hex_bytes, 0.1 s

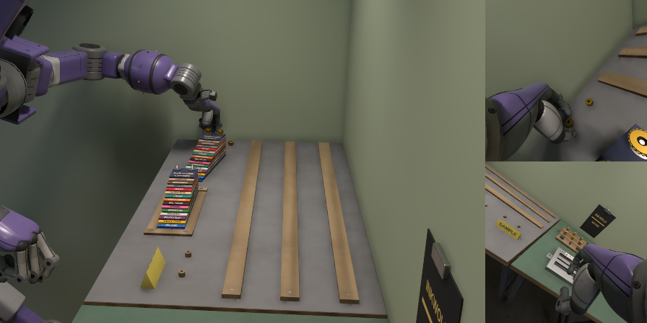R -306 435 680, 0 100 0, 100 0 -8, 16, tips 17 25 107, 17 69 108, 6 44 74, -10 40 66. L -96 538 1633, 0 100 0, -41 0 -91, 26, tips 15 -26 124, 24 -67 125, 6 -68 125, -10 -40 66. Base. Camera 558, 0 35 94, 100 0 0

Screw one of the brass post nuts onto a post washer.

800800800800800800D4F8008008008008008008008008008008008007FE807802800800800BB9800800800800800800800800800800800800800800800
